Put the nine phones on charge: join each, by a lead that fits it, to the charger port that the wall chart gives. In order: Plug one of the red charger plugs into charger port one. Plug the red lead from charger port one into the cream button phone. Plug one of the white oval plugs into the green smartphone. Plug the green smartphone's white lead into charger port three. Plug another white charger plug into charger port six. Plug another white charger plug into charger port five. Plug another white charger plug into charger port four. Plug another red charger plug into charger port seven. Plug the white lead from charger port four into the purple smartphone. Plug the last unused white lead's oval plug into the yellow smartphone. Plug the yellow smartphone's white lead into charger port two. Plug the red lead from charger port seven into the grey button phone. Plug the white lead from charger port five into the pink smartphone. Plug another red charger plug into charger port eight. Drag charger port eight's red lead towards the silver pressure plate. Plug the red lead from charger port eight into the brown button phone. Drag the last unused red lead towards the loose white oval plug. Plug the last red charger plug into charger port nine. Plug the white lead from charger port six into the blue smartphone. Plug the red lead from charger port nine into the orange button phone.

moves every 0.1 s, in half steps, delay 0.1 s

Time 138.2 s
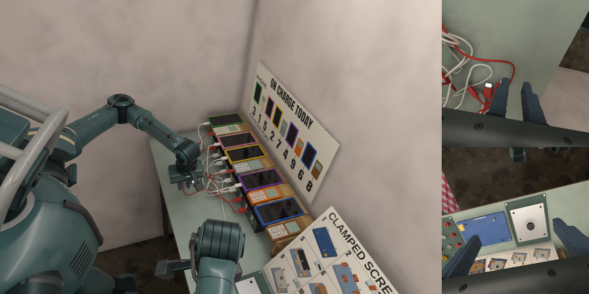C542 R510651305500600500466500594110e498608232 L485704419493598520406500465020e429647453

L500538506
L499536504
L500526503
L500516503
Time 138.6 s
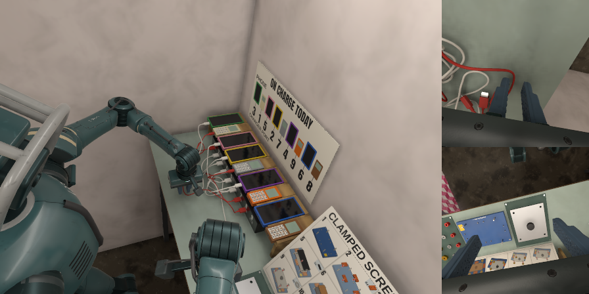C542 R510651305500600500466500594110e498608232 L485712420493598520406500465020e428650452

hold
L500502500
L500500500500500500480
hold
